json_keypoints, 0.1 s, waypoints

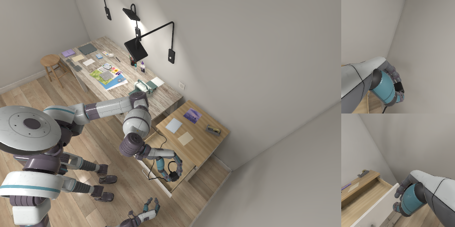R 626 -196 792, 17 82 -55, 98 -20 1, 14, tips 21 41 153, 30 75 155, 6 75 155. L 741 -141 1398, 42 -67 -61, -84 -54 1, 30, tips 21 -32 154, 30 -82 154, 6 -82 155. Camera 681 -316 2176, 5 56 -83, 100 0 6
{"right": {"points": [605.9, -294.7, 857.2, 609.2, -192.9, 791.5, 642.6, -199.5, 791.6], "thumb": [21.4, 41.0, 153.2], "index": [29.8, 75.4, 154.8], "middle": [5.9, 75.2, 154.5]}, "left": {"points": [689.9, -60.2, 1471.4, 719.6, -154.0, 1398.3, 761.6, -127.1, 1397.9], "thumb": [21.1, -31.8, 153.5], "index": [30.4, -81.6, 154.5], "middle": [5.8, -82.4, 154.5]}}

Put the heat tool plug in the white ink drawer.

{"right": {"points": [606.5, -295.5, 857.6, 609.9, -193.6, 792.1, 642.9, -199.9, 792.7], "thumb": [21.5, 40.7, 153.2], "index": [29.7, 74.9, 155.2], "middle": [5.9, 75.2, 154.9]}, "left": {"points": [730.3, 6.8, 1413.3, 767.9, -81.5, 1339.0, 797.3, -61.5, 1338.7], "thumb": [24.5, -62.8, 143.7], "index": [29.7, -61.7, 147.9], "middle": [6.3, -71.2, 150.7]}}
